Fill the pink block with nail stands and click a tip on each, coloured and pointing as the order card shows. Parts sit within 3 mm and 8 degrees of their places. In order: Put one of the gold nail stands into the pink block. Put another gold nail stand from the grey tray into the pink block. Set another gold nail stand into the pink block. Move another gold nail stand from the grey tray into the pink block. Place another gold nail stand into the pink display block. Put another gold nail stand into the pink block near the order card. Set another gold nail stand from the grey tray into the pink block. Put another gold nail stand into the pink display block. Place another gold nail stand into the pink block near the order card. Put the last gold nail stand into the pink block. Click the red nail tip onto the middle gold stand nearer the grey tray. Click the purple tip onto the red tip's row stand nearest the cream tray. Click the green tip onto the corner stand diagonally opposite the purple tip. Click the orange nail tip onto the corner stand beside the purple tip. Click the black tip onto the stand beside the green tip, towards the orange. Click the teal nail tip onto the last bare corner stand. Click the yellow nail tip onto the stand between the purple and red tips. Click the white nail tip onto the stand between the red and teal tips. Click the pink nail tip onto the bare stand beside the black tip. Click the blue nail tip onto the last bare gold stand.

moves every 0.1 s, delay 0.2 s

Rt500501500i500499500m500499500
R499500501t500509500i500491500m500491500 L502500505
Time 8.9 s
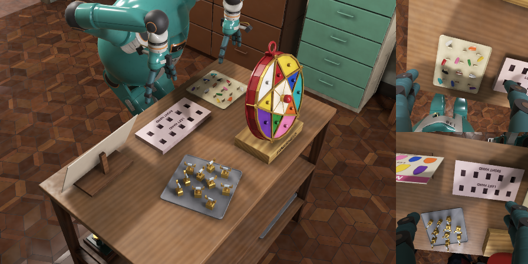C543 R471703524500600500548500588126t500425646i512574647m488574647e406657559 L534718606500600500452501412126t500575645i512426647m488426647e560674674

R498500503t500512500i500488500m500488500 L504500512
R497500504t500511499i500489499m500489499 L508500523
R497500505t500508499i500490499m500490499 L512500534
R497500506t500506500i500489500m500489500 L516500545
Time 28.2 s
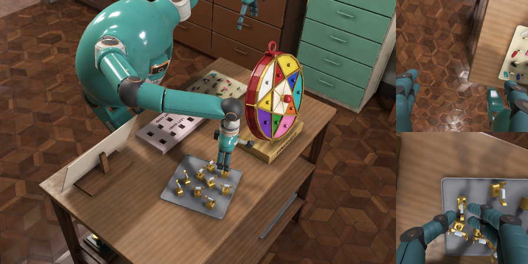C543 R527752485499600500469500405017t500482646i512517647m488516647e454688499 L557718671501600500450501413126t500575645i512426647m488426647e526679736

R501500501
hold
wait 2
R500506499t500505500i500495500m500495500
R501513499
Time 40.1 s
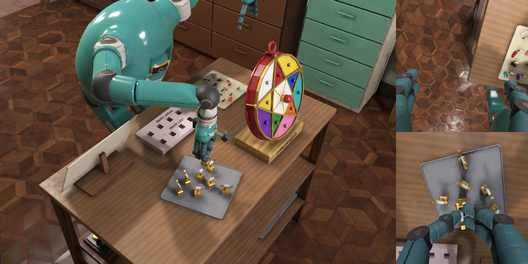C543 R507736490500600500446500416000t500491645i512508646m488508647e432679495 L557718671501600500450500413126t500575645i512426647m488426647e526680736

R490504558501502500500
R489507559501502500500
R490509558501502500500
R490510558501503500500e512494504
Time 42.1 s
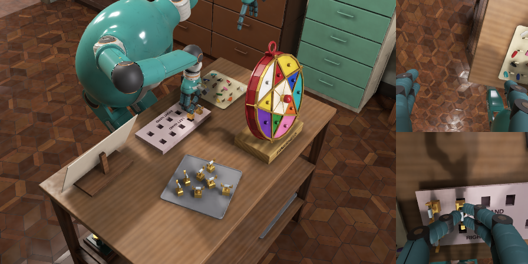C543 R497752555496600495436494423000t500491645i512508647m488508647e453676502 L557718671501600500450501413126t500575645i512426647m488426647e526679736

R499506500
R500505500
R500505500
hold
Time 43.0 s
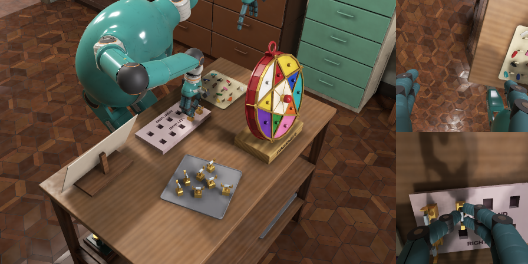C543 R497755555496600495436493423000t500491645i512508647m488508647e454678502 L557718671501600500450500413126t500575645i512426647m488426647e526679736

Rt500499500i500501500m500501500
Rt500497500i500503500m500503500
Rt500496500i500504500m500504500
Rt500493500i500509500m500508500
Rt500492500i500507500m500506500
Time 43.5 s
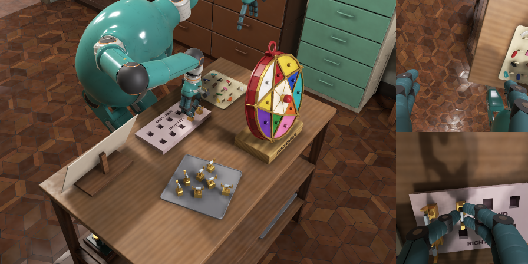C543 R497755555496600495436493423004t500488645i512510647m488510647e454678502 L557718671501600500450501413126t500575645i512426647m488426647e526679736

Rt500495500
Rt500499500i500501500
hold
R500496500
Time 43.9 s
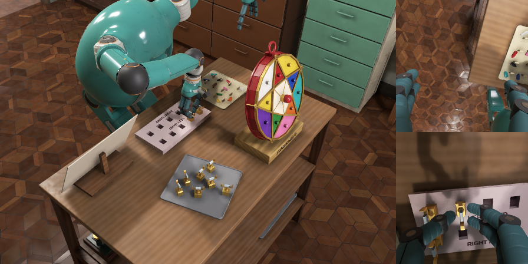C543 R496755555496600495436493423018t500481645i512517647m488516647e454678502 L557718671501600500450501413126t500575645i512426647m488426647e526679736

R500489499500498500500e496491502
R500481495500496500500
R501476488500494500500
R503477476501492499500
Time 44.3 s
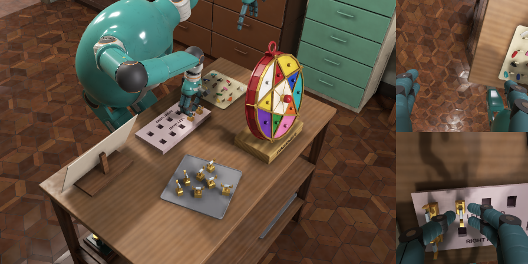C543 R497749554496600495439493421018t500482645i512517647m488516647e452675502 L557718671501600500450500413126t500575645i512426647m488426647e526680736

R507482462502490499500
R510490451501489500500
R512496446501490500500
R514501444501491500500e481507493
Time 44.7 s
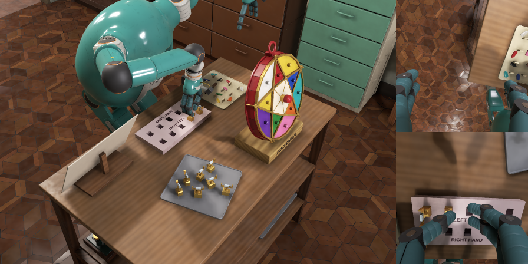C543 R500743536498600497452496412018t500482645i512517647m488516647e440676498 L557718671501600500450500413126t500575645i512426647m488426647e526680736

R516503444501491499500e489506496
R518505445500491499500e496507497
R519506445500492500500e503508498
R520507446501493500500e508508499
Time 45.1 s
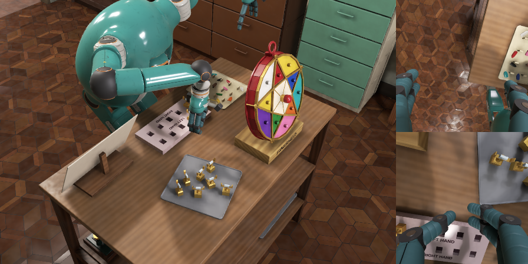C543 R507744511499600498463498407018t500482645i512517647m488516647e434679496 L557718671501600500450500413126t500575645i512426647m488426647e526680736

R522508447501493499500
R523508447500492499500
R525509448500492499500
R525509451500493499500
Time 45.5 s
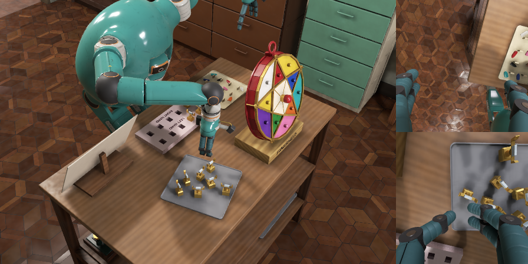C543 R516748487499600500474500404018t500482645i512517647m488516647e441683496 L557718671501600500450501413126t500575645i512426647m488426647e526679736

R524508455500494500500
R522507463500496500500
R518506474
R512504484
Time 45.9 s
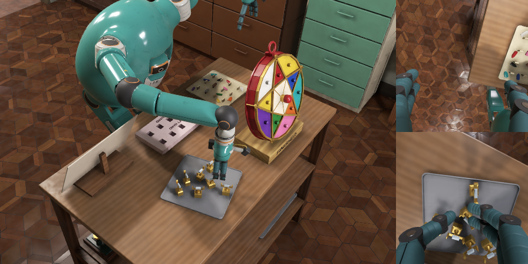C543 R524751470499600501480501402018t500482645i512517647m488516647e456690499 L557718671501600500450501413126t500575645i512426647m488426647e526679736

hold
R502500499
hold
hold
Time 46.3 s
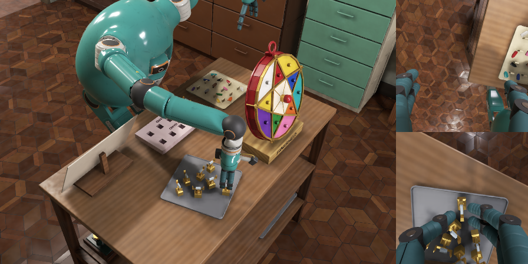C543 R527752466499600500481500402018t500482645i512517647m488516647e462692502 L557718671501600500450501413126t500575645i512426647m488426647e526679736

R500506501500499500500t500504501i500494500m500494500
R500511501
R500513500t500505500i500494500m500494500
R500511500t500506500i500494500m500494500
R500507500t500506500i500494500m500494500
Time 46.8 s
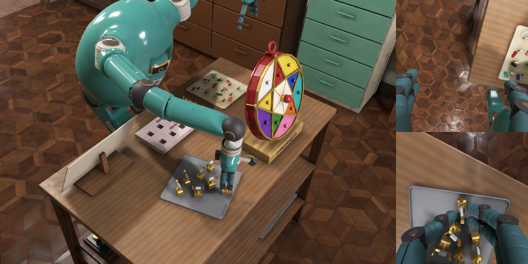C543 R527755466499600500482500402008t500486646i512511647m488511647e462694502 L557718671501600500450501413126t500575645i512426647m488426647e526679736

Rt500506500i500494500m500494500
Rt500503499i500497499m500497499
Rt500506497i500495497m500495497
Rt500506496
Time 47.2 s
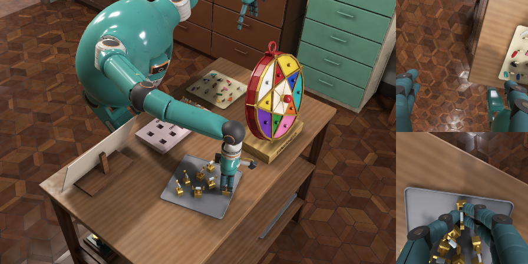C543 R527757466499600500482500402001t500489646i512508647m488508647e462695501 L557718671501600500450501413126t500575645i512426647m488426647e526679736

hold
Rt500506497
Rt500507497i500495498m500495498
hold
R500499500t500509496i500494497m500493497
R500493501
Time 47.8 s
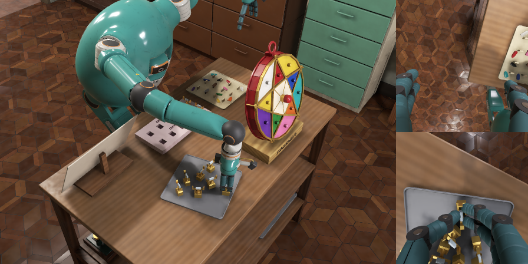C543 R527757466499600500482500402001t500490645i512507647m488508647e462695501 L557718671501600500450501413126t500575645i512426647m488426647e526679736

R499484502500502500500
R496472508500504499500
R491466517500506500500
R485468529500508500500e472473492
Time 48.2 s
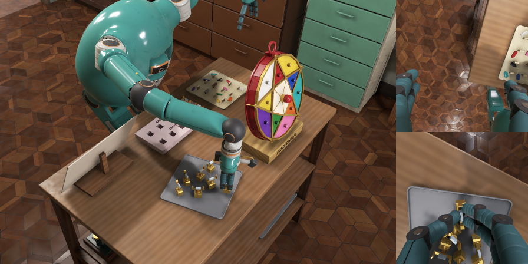C543 R527752467499600500480500402000t500490645i512507646m488508647e459691501 L557718671501600500450501413126t500575645i512426647m488426647e526679736

R480474538500510500500
R475482546500511500500
R472489552500511501500
R471496556501511501500
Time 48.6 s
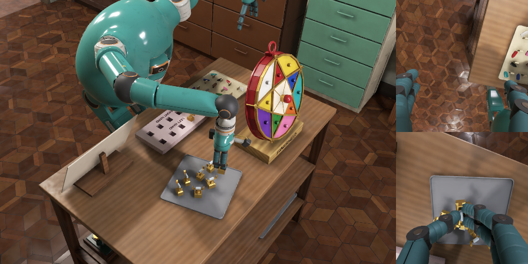C543 R518739484500600500465500406000t500490645i512507646m488508647e445681497 L557718671501600500450500413126t500575645i512426647m488426647e526680736

R471501556501511500500
R472506556501511500500
R472509556501510500500e484496499
R472512556501509500500e488495500
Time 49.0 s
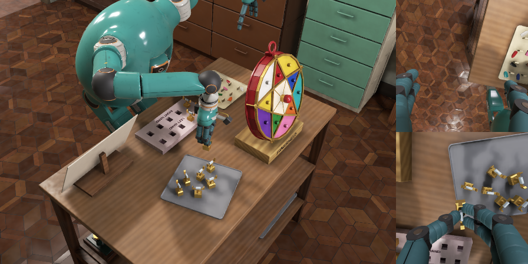C543 R507738505500600500452500412000t500490645i512507646m488508647e432678495 L557718671501600500450500413126t500575645i512426647m488426647e526680736

R472514555501509501500e496496501
R473516552501507501500
R476516546501505500500
R482514536
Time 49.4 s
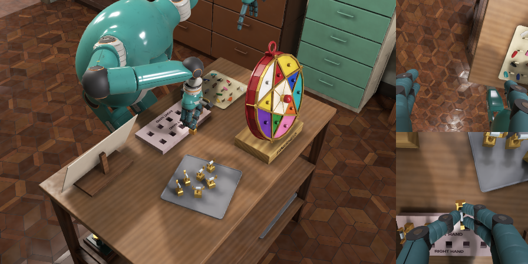C543 R494745533500600500440500420000t500490645i512507646m488508647e429677496 L557718671501600500450500413126t500575645i512426647m488426647e526680736

R487512526
R493508514
R498503505
hold
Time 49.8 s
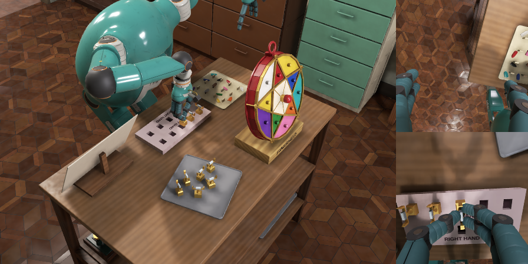C543 R488750545500600500438500422000t500490645i512507646m488508647e432677496 L557718671501600500450501413126t500575645i512426647m488426647e526680736

hold
R500504500499502502500
R499507500497503502500
R499508500
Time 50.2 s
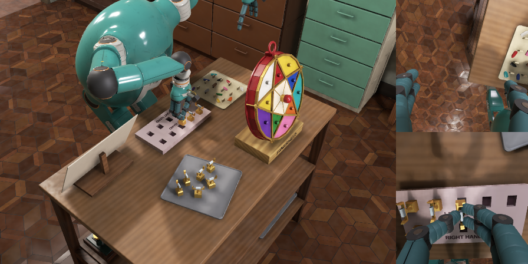C543 R488750545499600500437499422000t500490645i512507646m488508647e433678496 L557718671501600500450501413126t500575645i512426647m488426647e526679736

R500507500
R500506500500500501500
R500506500
R500506500
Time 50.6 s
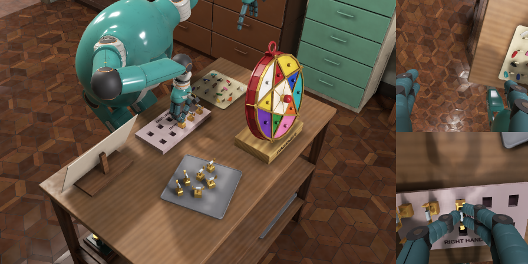C543 R488754545497600498436497423000t500490645i512507646m488508647e436679496 L557718671501600500450501413126t500575645i512426647m488426647e526680736

R500505500
hold
hold
R500500500
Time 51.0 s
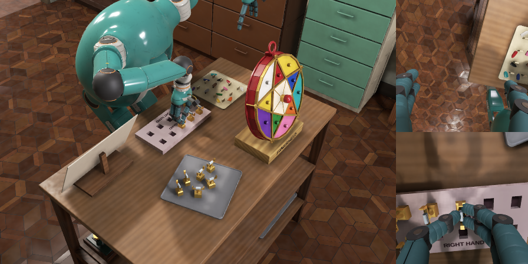C543 R488755545497600498436497423000t500490645i512507646m488507647e436679496 L557718671501600500450501413126t500575645i512426647m488426647e526679736

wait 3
Rt500507497i500496498m500494497
Rt500503499i500498500m500497499
Rt500499500i500501500m500501500
Rt500498500i500502500m500502500
Rt500497500i500503500m500503500
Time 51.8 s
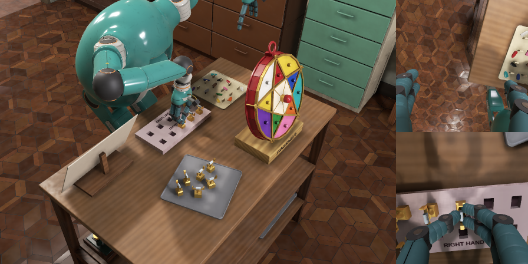C543 R488755545497600498436497423002t500489645i512508647m488508647e436679496 L557718671501600500450501413126t500575645i512426647m488426647e526680736

Rt500496500i500504500m500504500
Rt500493500i500507500m500507500
Rt500495500
Rt500498500
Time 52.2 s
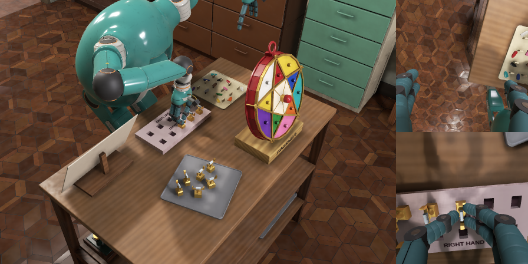C543 R488755545497600498436497423009t500486645i512511647m488511647e436679496 L557718671501600500450501413126t500575645i512426647m488426647e526680736

hold
hold
R500494499500498500500
R500487498500496500500
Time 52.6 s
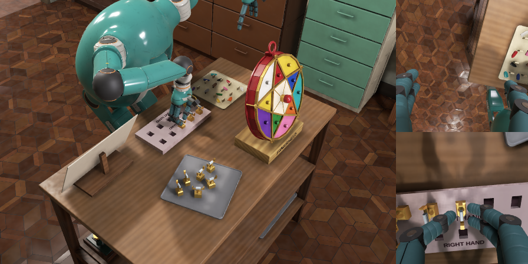C543 R488755545497600498436497423017t500482645i512516647m488516647e436679496 L557718671501600500450501413126t500575645i512426647m488426647e526680736

R502481492500493499500
R504478482500489499500
R506481468501486500500
R509487455501485500500
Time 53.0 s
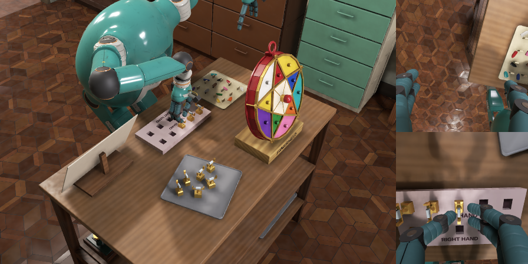C543 R489748541498600498445497417017t500482645i512516647m488516647e431678496 L557718671501600500450500413126t500575645i512426647m488426647e526680736

R511495447500485500500
R512500444500486500500
R512502444500487500500e492503499
R512503444500488499500
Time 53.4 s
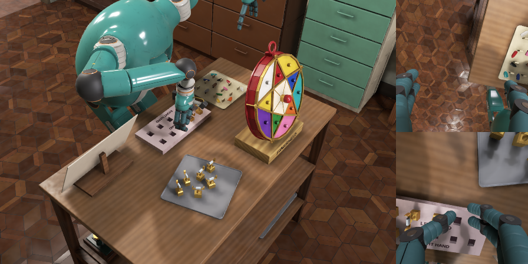C543 R493745516499600499466499406017t500482645i512516647m488516647e423680494 L557718671501600500450500413126t500575645i512426647m488426647e526680736

R513505444500488499500
R512507443500489500500
R512508444500489500500
R512508445500489500500
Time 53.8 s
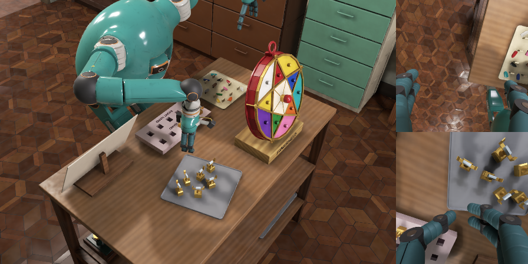C543 R498747491499600500482500402017t500482645i512516647m488516647e423682494 L557718671501600500450501413126t500575645i512426647m488426647e526680736

R512508449500490499500
R511508454499492499500
R508506464499495500500e520505501
R506505475e516502502
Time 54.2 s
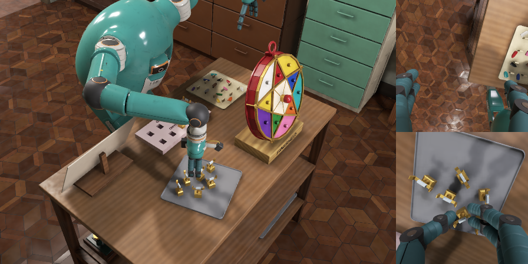C543 R502750471499600501495501400017t500482645i512516647m488516647e431686493 L557718671501600500450501413126t500575645i512426647m488426647e526680736

R504502486
hold
hold
hold
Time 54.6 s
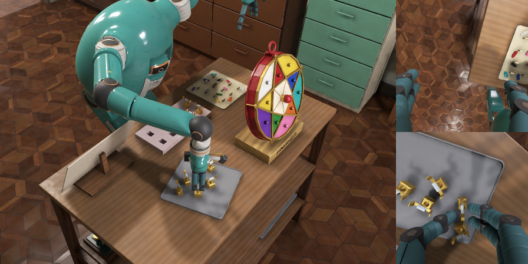C543 R504751464499600500496500400017t500482645i512516647m488516647e436687494 L557718671501600500450501413126t500575645i512426647m488426647e526680736

R501507500t500502500i500498500m500497500
R501514500t500505500i500495500m500495500
R500515500m500495500
R500511500t500505500i500495500m500495500
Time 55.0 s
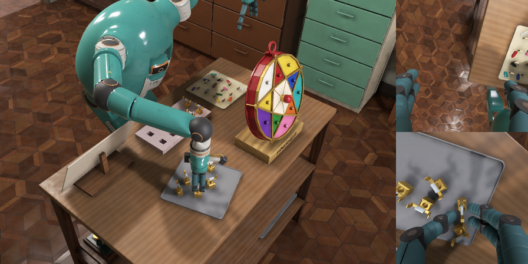C543 R504755464499600500496500400011t500485645i512514647m488513647e436688494 L557718671501600500450500413126t500575645i512426647m488426647e526680736

R500506500t500505500i500495500m500495500
Rt500505500i500495500m500495500
Rt500499500i500495500m500494500
Rt500502499i500498499m500498499
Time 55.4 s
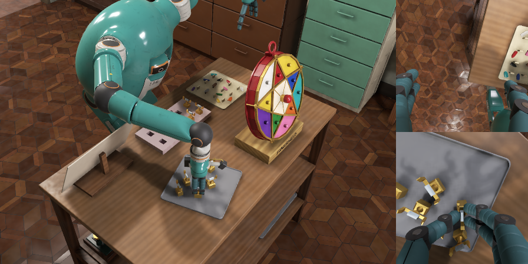C543 R504757464499600500496500400003t500489646i512509647m488509647e436689493 L557718671501600500450500413126t500575645i512426647m488426647e526680736

Rt500506497i500496498m500496498
Rt500508497i500498498m500498498
Ri500497498m500496498
hold
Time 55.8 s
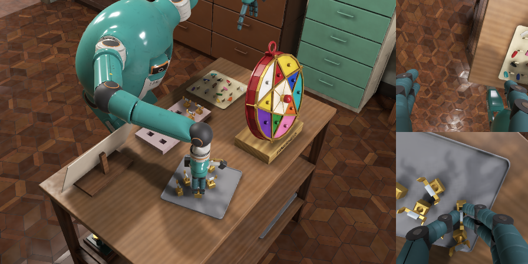C543 R504757464499600500496500400002t500490645i512508647m488508647e436689493 L557718671501600500450501413126t500575645i512426647m488426647e526680736

Ri500495498m500495498
R500499500t500507497i500494498m500494497
R500492501500501500500
R499483503500503500500t500509497i500494498m500493498
R496472509500505500500
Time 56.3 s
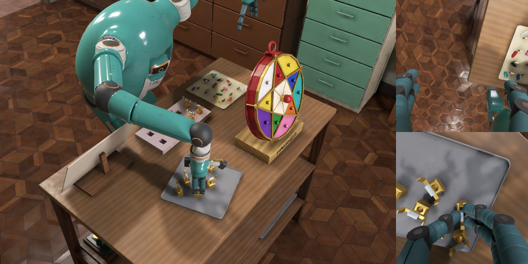C543 R504757464499600500496500400001t500490645i512508646m488508646e436689493 L557718671501600500450501413126t500575645i512426647m488426647e526680736

R493465518500508500500
R488466533500513500500
R483472546500516500500
R480483555500518500500t500508496m500492496
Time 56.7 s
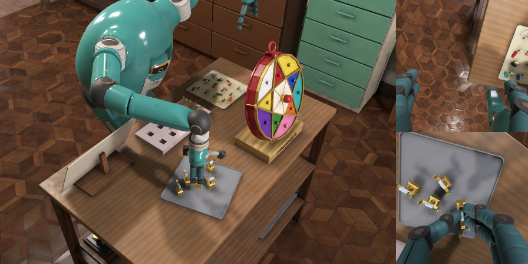C543 R502744470500600500486500401000t500491645i512508647m488509647e429683494 L557718671501600500450501413126t500575645i512426647m488426647e526680736

R479494559501518500500
R478502560501517501500e477494502
R478508560501516501500e483495502
R478512560501515500500e489498502
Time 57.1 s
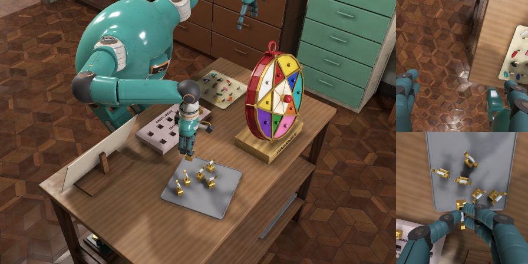C543 R492738497500600500458500409000t500491645i512508647m488508647e417680495 L557718671501600500450500413126t500575645i512426647m488426647e526680736

R478516559501514500500
R480518555501511500500
R483518549501508500500
R488516536
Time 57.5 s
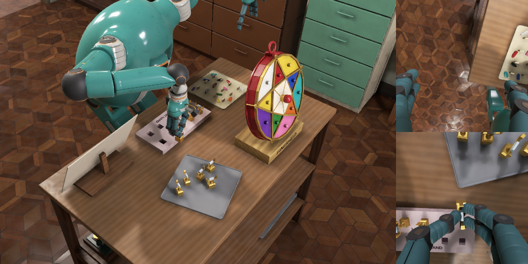C543 R484744520500600499442500419000t500491645i512508647m488508647e414679495 L557718671501600500450501413126t500575645i512426647m488426647e526680736

R492512524
R496507512
hold
hold
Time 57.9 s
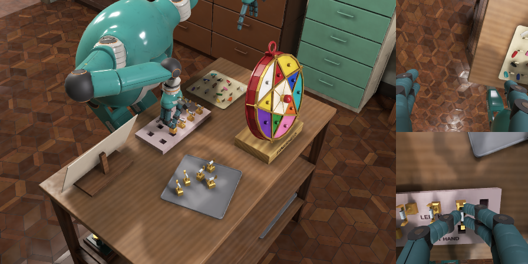C543 R479750534500600500438500422000t500491645i512508647m488508647e417680495 L557718671501600500450501413126t500575645i512426647m488426647e526680736

hold
hold
hold
R500500499
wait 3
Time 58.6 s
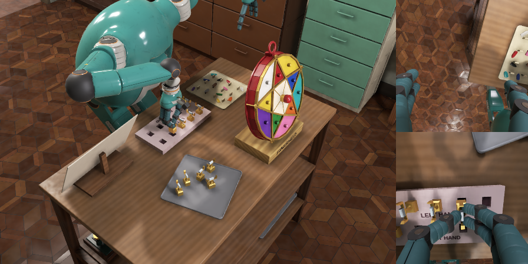C543 R479750534500600500438500422000t500491645i512508647m488508647e417680495 L557718671501600500450501413126t500575645i512426647m488426647e526680736

R500503500499501502500
R500506500498501503500
R501507500
R500507500499500501500
R500506501
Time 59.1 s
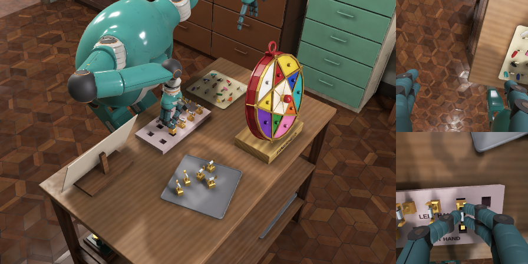C543 R479752534497600499437497422000t500491645i512508647m488508647e419680494 L557718671501600500450501413126t500575645i512426647m488426647e526680736

R500506501
R500506500
R500505500
hold
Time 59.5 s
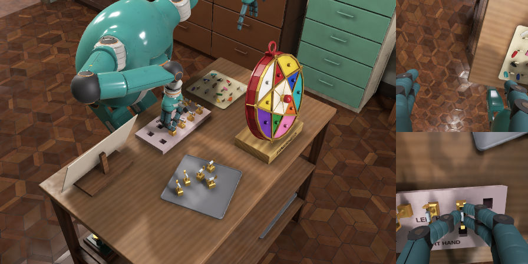C543 R479754534497600498437496422000t500491645i512508647m488508647e421681494 L557718671501600500450501413126t500575645i512426647m488426647e526680736

R500501500
hold
hold
R500500500
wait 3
Rt500505498i500496498m500496498
Rt500501500i500499500m500499500
Rt500499500i500501500m500501500
Rt500497500i500503500m500502500
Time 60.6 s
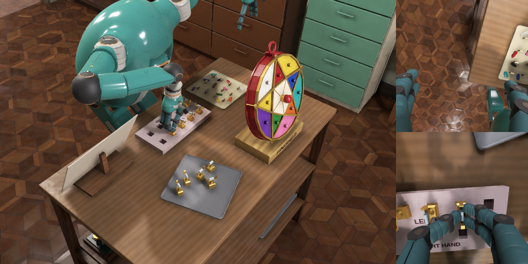C543 R479755534497600498437497422003t500490646i512510647m488510647e421681494 L557718671501600500450501413126t500575645i512426647m488426647e526680736

Rt500496500i500504500m500504500
Rt500494500i500506500m500507500
Rt500494500
Rt500496500i500504500
hold
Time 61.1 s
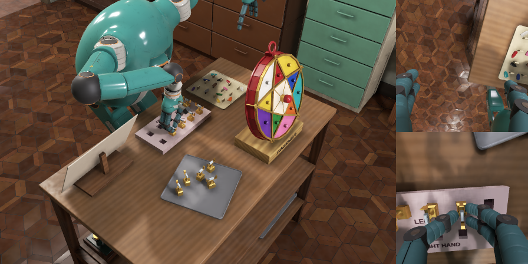C543 R479755534497600498437497422015t500483645i512515647m488516647e421681494 L557718671501600500450501413126t500575645i512426647m488426647e526680736

hold
R500497500
R500490499
R502482495
R507478488500499500500
